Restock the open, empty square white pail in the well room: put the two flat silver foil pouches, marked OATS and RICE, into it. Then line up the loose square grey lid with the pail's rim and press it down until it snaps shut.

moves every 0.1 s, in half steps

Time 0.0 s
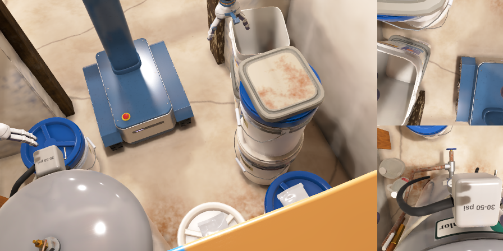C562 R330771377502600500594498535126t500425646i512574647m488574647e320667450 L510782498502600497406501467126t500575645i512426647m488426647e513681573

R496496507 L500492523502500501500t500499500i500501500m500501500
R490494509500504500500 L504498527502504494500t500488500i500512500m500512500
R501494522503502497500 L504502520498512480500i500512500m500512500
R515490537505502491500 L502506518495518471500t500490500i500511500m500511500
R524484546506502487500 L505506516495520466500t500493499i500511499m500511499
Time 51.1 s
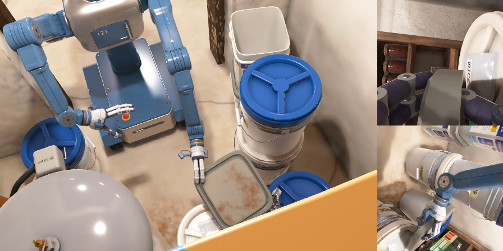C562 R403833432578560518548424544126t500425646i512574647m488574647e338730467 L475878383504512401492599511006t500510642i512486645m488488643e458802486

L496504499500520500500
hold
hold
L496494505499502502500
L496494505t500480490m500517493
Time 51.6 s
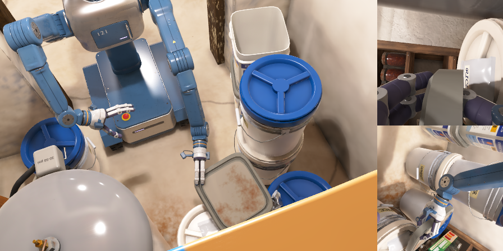C562 R403833432578560518548424544126t500425646i512574647m488574647e338730467 L475879382498512401493599512006t500511642i512486645m488488643e460805488

hold
Lt500478489i500524487m500519492
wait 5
Lt500480490i500522488m500517493
Lt500485494i500517491m500512496
L496494505499492496500t500491497i500513493m500508498
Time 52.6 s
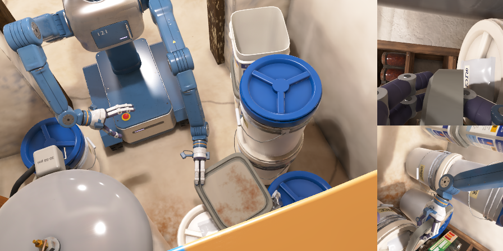C562 R403833432578560518548424544126t500425646i512574647m488574647e338730468 L475878382498512401493599512006t500511643i512487645m488488643e460805488

L494494504503480492500t500495499i500510495m500504500
L492494504503474491500t500497499i500508496m500502500
L492494504505472491500t500497499i500506497m500501500
L492496504505472491500t500498499i500504498m500499500
L494494504505472491500i500503499m500498501
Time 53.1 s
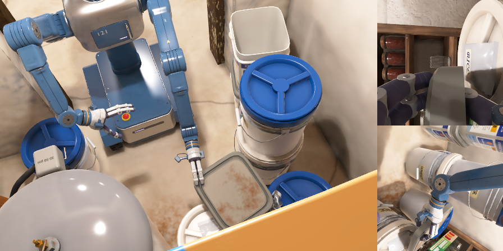C562 R403833432578560518548424544126t500425646i512574647m488574647e338730468 L475878382520514403498599514010t500513644i512486645m488488645e453801485

L494496504503470491500t500498500
L495494502503470491500t500498500i500502500
L494496504505472491500
L496494505505470491500t500499499i500501500m500499500
L496494505505470491500t500498499
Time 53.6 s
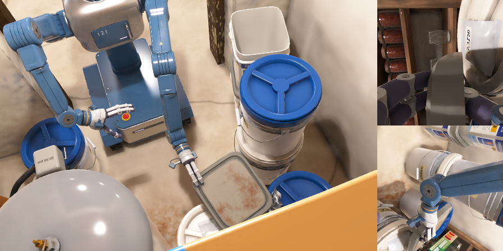C562 R403833432578560518548424544126t500425646i512574647m488574647e338730468 L475878382545515412502598518012t500514645i512485646m488486645e443803483

L494494506505472491500t500499499
L495496509502482494500t500497499i500502499m500501500
hold
Lt500498500i500501500m500500501
hold
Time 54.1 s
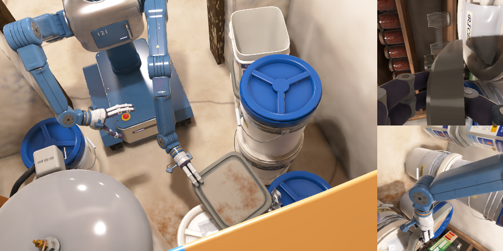C562 R403833432578560518548424544126t500425646i512574647m488574647e338730468 L474878382557515419503598520012t500514645i512485646m488486646e439807484

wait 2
L500492506502498501500
Lt500495498i500504499m500503499
Lt500490496i500508497m500507497
Lt500487494i500511496m500509496
L499494508t500486493i500512495m500508496
L499492510t500484492i500515494m500510496
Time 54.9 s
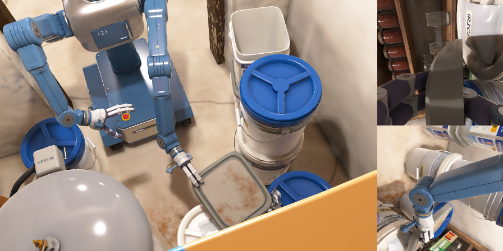C562 R403833432578560518548424544126t500425646i512574647m488574647e338730468 L474878381557515419503598521008t500512644i512486645m488489645e439807484

L499484508t500481491i500517493m500512495
L497476508t500481490m500513494
L497470508t500480490i500518493m500514494
L499468508t500478489i500520492m500516493
L500460506499500497500t500475486i500522489m500518491
